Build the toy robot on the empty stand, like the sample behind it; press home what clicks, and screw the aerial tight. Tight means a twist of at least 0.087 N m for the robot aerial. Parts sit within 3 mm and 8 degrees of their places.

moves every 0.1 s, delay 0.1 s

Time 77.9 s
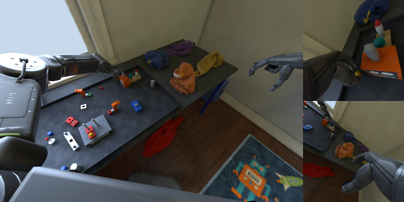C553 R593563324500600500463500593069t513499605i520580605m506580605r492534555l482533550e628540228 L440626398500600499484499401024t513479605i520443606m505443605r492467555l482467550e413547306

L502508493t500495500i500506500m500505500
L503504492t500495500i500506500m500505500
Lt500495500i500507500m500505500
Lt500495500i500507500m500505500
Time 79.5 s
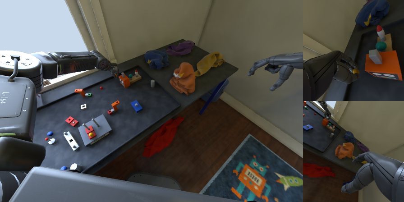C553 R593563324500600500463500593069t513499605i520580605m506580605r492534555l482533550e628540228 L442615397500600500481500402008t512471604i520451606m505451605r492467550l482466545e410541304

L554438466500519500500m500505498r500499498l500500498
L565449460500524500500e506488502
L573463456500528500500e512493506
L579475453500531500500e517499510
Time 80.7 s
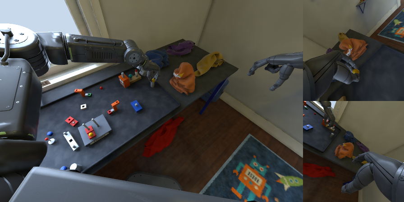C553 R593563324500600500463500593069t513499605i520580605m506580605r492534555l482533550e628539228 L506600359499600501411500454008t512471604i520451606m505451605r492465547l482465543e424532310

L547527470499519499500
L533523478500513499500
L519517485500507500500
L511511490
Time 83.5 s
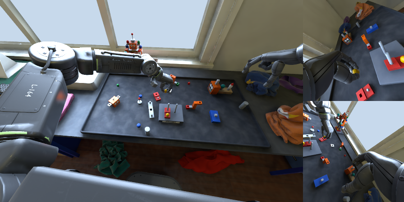C552 R591563331500600500463500593069t513499605i520580605m506580605r492534555l482533550e624537242 L516609358499600501404500471008t512471604i520451606m505451605r492465547l482465543e430543320

L500500501 B502502513
hold
hold
hold
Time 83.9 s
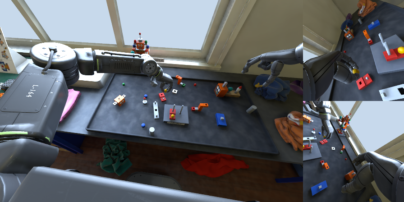C552 R591563331500600500463500593069t513499605i520580605m506580605r492534555l482533550e624537241 L516609358499600500404499471008t512471604i520451606m505451605r492465547l482465543e430543320

hold
hold
L498505499
L497512499
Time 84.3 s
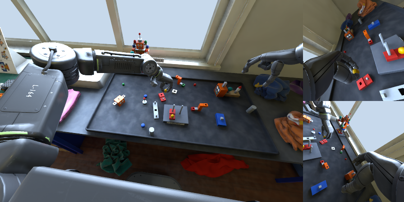C552 R591563331500600500463500593069t513499605i520580605m506580605r492534555l482533550e624538241 L516609358499600501404500471008t512471604i520451606m505451605r492465547l482465543e430543320

L495523500
L493530500
L493530500
L495526499
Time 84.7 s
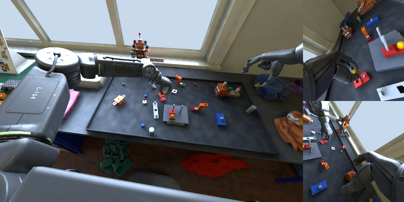C552 R591563331500600500463500593069t513499605i520580605m506580605r492534555l482533550e624537241 L515617358499600500404499471008t512471604i520451606m505451605r492465547l482465543e430548320

L497517499
L498510499
hold
hold
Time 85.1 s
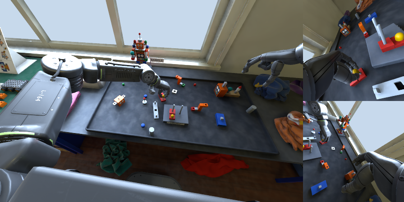C552 R591563331500600500463500593069t513499605i520580605m506580605r492534555l482533550e624537241 L514622359499600501404500471008t512471604i520451606m505451605r492465547l482465543e430551320

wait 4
L499498499
L499498500
hold
hold
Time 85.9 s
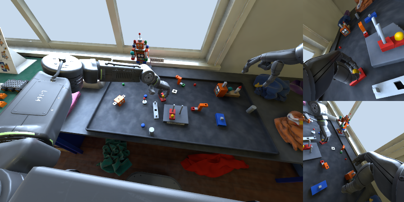C552 R591563331500600500463500593069t513499605i520580605m506580605r492534555l482533550e624537241 L514622359499600501404500471008t512471604i520451606m505451605r492465547l482465543e430551320

L499499499
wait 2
L499500498500501499500
L500501497
L501503497
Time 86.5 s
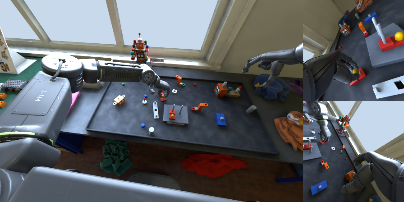C552 R591563331500600500463500593069t513499605i520580605m506580605r492534555l482533550e624537241 L514622359500600500404500472008t512471604i520451606m505451605r492465547l482465543e430551320

L501505497
L500506498
L499507498
L499507499e503502500
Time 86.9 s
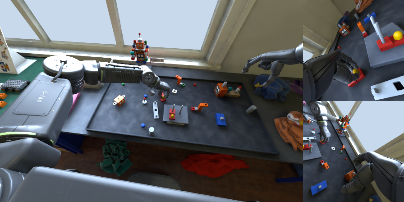C552 R591563331500600500463500593069t513499605i520580605m506580605r492534555l482533550e624537241 L515624358500600500404500472008t512471604i520451606m505451605r492465547l482465543e431552320

L499507499
L499506499
hold
hold
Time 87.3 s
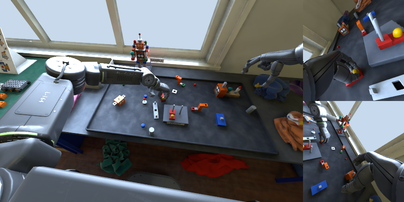C552 R591563331500600500463500593069t513499605i520580605m506580605r492534555l482533550e624538241 L515626358500600501404500472008t512471604i520451605m505451605r492465547l482465543e431553320

L499501499
L499499499
hold
hold
L499500499
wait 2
Lt502489497i498507498m500504499r499499500
Lt501495499i499503499m500502500r500499500
Lt500501500i500499500m500499500r500501500
Lt500501500r500501500
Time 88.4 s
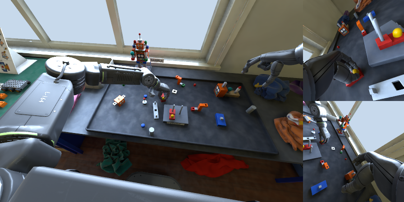C552 R591563331500600500463500593069t513499605i520580605m506580605r492534555l482533550e624538241 L515626358500600500404500472009t512472604i520450606m505450605r492464547l482465543e431553320

Lt500502500i500498500m500498500
Lt500502500i500498500m500497500
Lt500504500i500495500m500495500
Lt501506500i500491500m500494500r500500502l500501501
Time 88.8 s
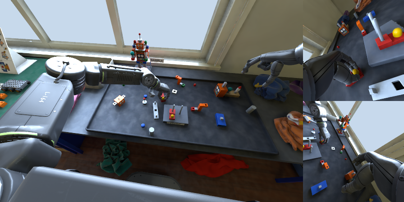C552 R591563331500600500463500593069t513499605i520580605m506580605r492534555l482533550e624538241 L515626358500600500404500472015t512475604i520448605m505447605r492465547l482465543e431553320

Lt501504500i500491499r500501505l500502504
Li500493499m501497500l500501503
Li500499500
L499496500i500502500r500500502l500500501
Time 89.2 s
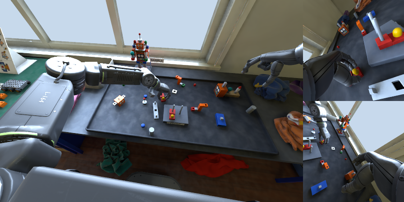C552 R591563331500600500463500593069t513499605i520580605m506580605r492534555l482533550e624538241 L515626358500600500404500472026t513479604i520439605m505442605r492466552l482466546e431553320

L498493500r500500502l500500502
L498490500i500502500
L498489500r500500502
L499490500l501500501
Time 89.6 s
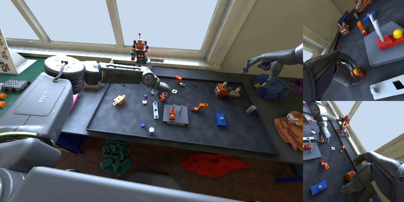C552 R591563331500600500463500593069t513499605i520580605m506580605r492534555l482533550e624538241 L514624358500600500404500472025t513479604i520442605m506442605r492466554l481466548e431552320

Ll501501502
Lr500500501l500500501
Lt500499500i500501500m500501500l500501501
Lt500495500i500504500m500504500
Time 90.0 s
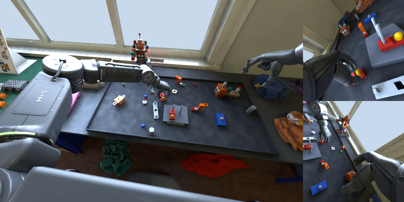C552 R591563331500600500463500593069t513499605i520580605m506580605r492534555l482533550e624538241 L514622358500600500404500472024t513479604i520442605m506442605r492466555l482467550e430551320

hold
Lt500496500i500504500m500504500
Lt500496500i500504500m500504500
Lt500496500i500504500m500504500
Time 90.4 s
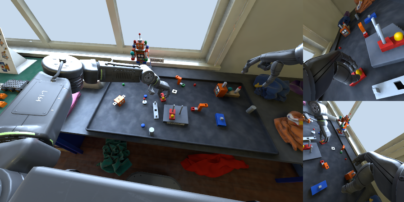C552 R591563331500600500463500593069t513499605i520580605m506580605r492534555l482533550e624538241 L514622358500600500404500472014t513474604i520447605m506447605r492466556l482468550e430551320

Lt500496500i500504500m500504500
Lt500496500i500504500m500504500
Lt500495498i499502499m500502499r500500499
Lt500499500i500501500m500501500r499500500
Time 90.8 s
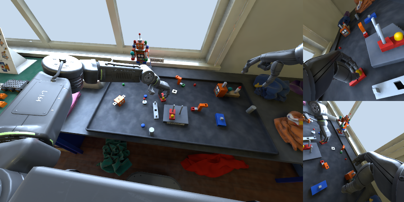C552 R591563331500600500463500593069t513499605i520580605m506580605r492534555l482533550e624538241 L514622358500600500404500472004t513468604i520452605m506452604r492466555l482468550e430551320

Lt500495498i499502499m500502499r500500499
Lt501486495i499507498m499507497r500500498l501499498
Lt503476488i498512495m499511494
Lt503478488i498511495m499510494r500500497
Lt500508503i500497501m500496502r500500502l500500502
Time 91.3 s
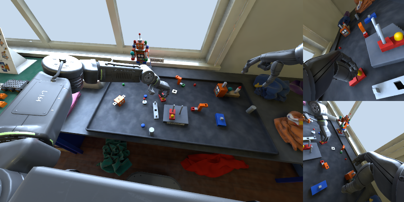C552 R591563331500600500463500593069t513499605i520580605m506580605r492534555l482533550e624538241 L514622358500600500404500472000t513459601i519455604m505456602r492466554l482467548e430551320

Lt500504502i499500500m500498502r500500501l500500501
Lt499510504i501498501m501496503r500500502l500500502
L498503498t500502502i500501500m500499501
L498505499t501494498i500504498m500503498r500499498l500500499
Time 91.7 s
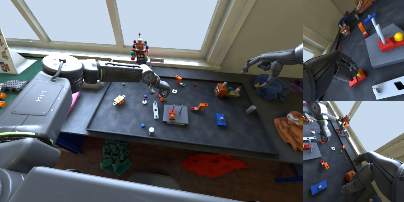C552 R591563331500600500463500593069t513499605i520580605m506580605r492534555l482533550e624538241 L514622359500600501404500472000t513462602i520453605m505453605r492466555l482467550e430551320

L498509499t500507502i500500501m500500501r500500501l500501500
L498513499t499510503i500500501m500499501r500500501
L498515499t499513504l500500501
L498516499t498513504
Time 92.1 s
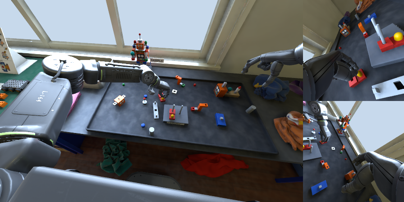C552 R591563331500600500463500593069t513499605i520580605m505580605r492534555l482533550e624538242 L515623359501600501404501472000t514461602i520452606m505453605r492466555l482468550e431552321

L498517499t498515505
Lt498517505
Lt498519505
Lt498520505
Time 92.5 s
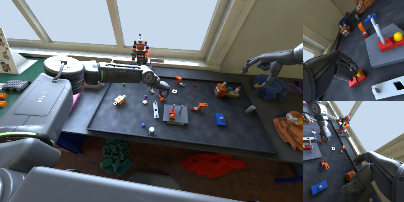C552 R591563331500600500463500593069t513499605i520580605m506580605r492534555l482533550e624538243 L515623360501600501404501472000t513461602i520453606m505453605r492466556l482467550e431553322

Lt498522505
Lt499523505
R499500502 Lt499524505
R494499502 L497513499t499525505
R487498503 L498508499t499526505
R472506510501501500500 L498504498t499527505
R455516517502502501500 L498501498t499530504i500498500m500498500
